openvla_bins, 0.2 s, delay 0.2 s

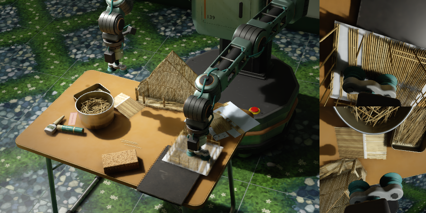R -145 -125 1855, 6 78 62, -89 -25 39, 40. L 122 154 1681, 6 78 62, -89 -24 38, 40. Camera 1193, -6 -78 -63

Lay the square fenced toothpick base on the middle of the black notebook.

128 128 128 128 128 128 255 128 129 128 128 128 128 255
